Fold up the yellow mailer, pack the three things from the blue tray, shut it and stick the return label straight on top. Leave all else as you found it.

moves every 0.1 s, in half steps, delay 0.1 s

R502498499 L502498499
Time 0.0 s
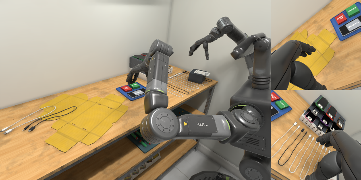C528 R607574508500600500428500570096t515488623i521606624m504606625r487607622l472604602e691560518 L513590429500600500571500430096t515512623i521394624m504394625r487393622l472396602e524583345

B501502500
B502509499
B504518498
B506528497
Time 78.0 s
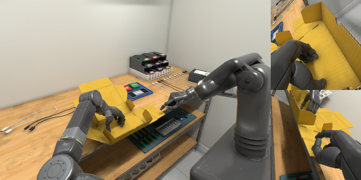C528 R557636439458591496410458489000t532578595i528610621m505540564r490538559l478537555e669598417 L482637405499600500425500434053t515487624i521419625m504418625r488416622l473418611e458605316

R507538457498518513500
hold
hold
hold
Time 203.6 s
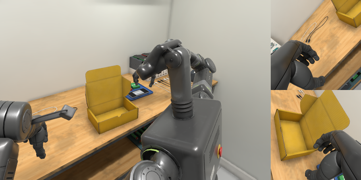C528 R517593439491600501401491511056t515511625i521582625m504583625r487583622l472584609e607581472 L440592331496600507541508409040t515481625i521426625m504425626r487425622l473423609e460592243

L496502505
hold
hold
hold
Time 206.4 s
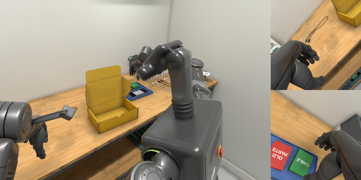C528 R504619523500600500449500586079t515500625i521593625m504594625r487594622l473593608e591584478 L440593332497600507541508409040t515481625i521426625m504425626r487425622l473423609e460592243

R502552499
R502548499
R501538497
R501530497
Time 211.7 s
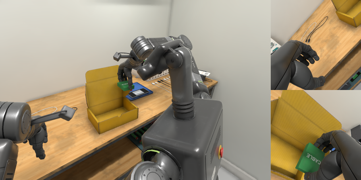C528 R491589428500600500444500583066t514505624i521586625m504586625r488586622l473582609e561549463 L440593331497600507541508409040t515481625i521426625m504425626r487425622l473423609e460592243

R436580465500498500500
R438590480
R443594494e435538496
R461594509e456540504
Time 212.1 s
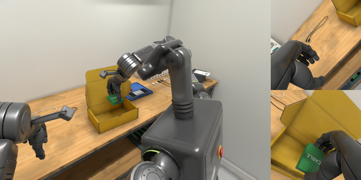C528 R479605420501600500443500582065t514505624i521586625m504586625r488586622l473582609e545552460 L440593331497600507541508409040t515481625i521426625m504425626r487425622l473423609e460592243

R478592517499498503500e474540511
R491592517t502510500r499499500
R496588509
R500570504
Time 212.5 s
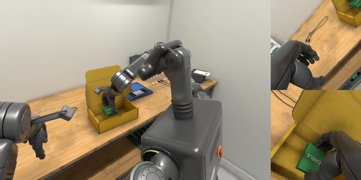C528 R473621422500600500443500582065t514505624i521586625m504586625r488586622l473582609e538560461 L440593331497600507541508409040t515481625i521426625m504425626r487425622l473423609e460592243

R503546501
R503524501
R503514501t499509500
R503506501
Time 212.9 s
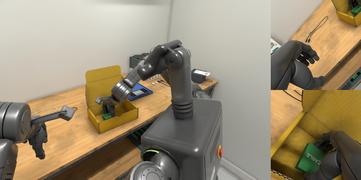C528 R472634423500600500442500582065t516505624i521586625m504586625r487586622l473582609e535565462 L440593331497600507541508409040t515481625i521426625m504425626r487425622l473423609e460592243

hold
hold
hold
hold
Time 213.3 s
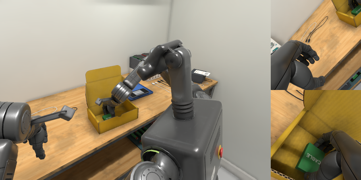C528 R472635423500600500442500582065t515505624i521586625m504586625r487586622l473582609e534566462 L440593331497600507541508409040t515481625i521426625m504425626r487425622l473423609e460592243

hold
R505498501
hold
hold
hold
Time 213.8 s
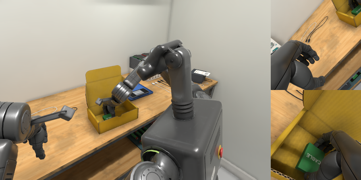C528 R473635423500600500442500582065t515505624i521586625m504586625r487586622l473582609e535566463 L440593331497600507541508409040t515481625i521426625m504425626r487425622l473423609e460592243

Rt499507500i500496500m500498500
Rt500502500i500499500m500499500
Rt500499500i500501500m500501500r500501500
Rt500499500i500501500r500502500l500502500
Rt500499500i500502500m500502500r500503500l500503500
Rt500498500i500503500m500503500r500503500l500503500
Rt500495500i500506500m500506500r500507500l500506500
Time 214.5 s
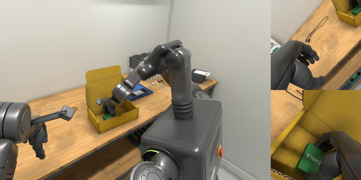C528 R473635423500600500442500582069t515503624i521587625m504587625r487587622l473584609e535566463 L440593331497600507541508409040t515481625i521426625m504425626r487425622l473423609e460592243

Rt500494500i500507500m500507500r500508500l500510498
Rt500496500
Ri500503500m500503500l500506498
hold
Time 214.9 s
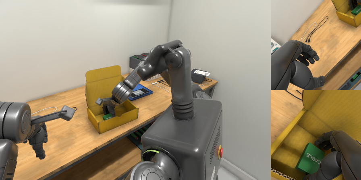C528 R473635423500600500442500582082t515498624i521595625m504595625r487596622l472594608e535566463 L440593331497600507541508409040t515481625i521426625m504425626r487425622l473423609e460592243

hold
R503496501
R503484501
R502468499
R502446499e513468490
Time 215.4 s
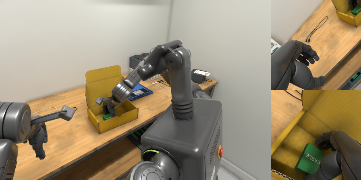C528 R473634423500600500442500582083t515497624i521596625m504596625r487596622l473595607e535566463 L440593331497600507541508409040t515481625i521426625m504425626r487425622l473423609e460592243

R505430497
R509420492
R517420490500498500500t500503500i500497500m500497500r500498500l500497501
R538414501500484500500t500506500i500495500m500495500r500492500l500495502
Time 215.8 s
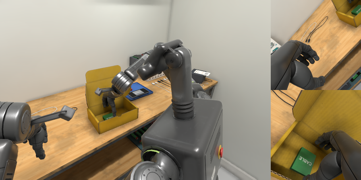C528 R474621422500600500442500582083t515497624i521596625m504596625r487596622l473595607e538559461 L440593331497600507541508409040t515481625i521426625m504425626r487425622l473423609e460592243

R558408517500468500500i500495500m500495500r500496500l500495502
R575406533500458500500t500505500i500495500m500495500r500496500
R579408545500456500500t500505500i500495500m500495500r500496500e630508541
R578414555499456498500i500498500m500499500e632522537
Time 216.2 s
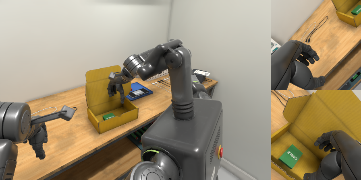C528 R484604425499600500427499568070t515504624i521589625m504589625r487590622l473589609e553556466 L440593331497600507541508409040t515481625i521426625m504425626r487425622l473423609e460592243

R572418565499456498500t500508500i500496500m500498500
R567428577500456500500t500502500i500499500m500499500
R563440589502456499500t500499500i500499500
R557454603502456499500m500499500
